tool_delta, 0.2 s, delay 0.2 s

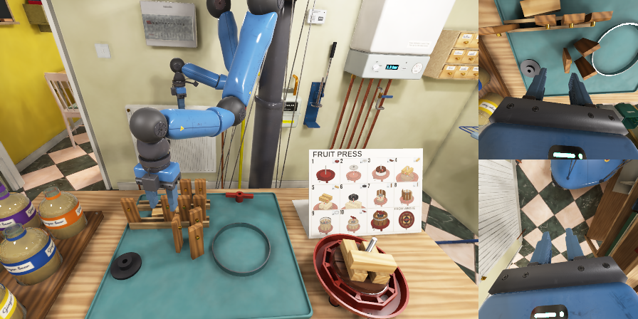R -305 433 1217, 0 100 0, 41 0 -91, 30. L -182 421 442, 1 100 0, 99 -1 -17, 45. Base. Camera 617, 2 53 85, 100 -5 0

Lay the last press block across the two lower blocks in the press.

R500500500 L518442522501500427500 B500500500
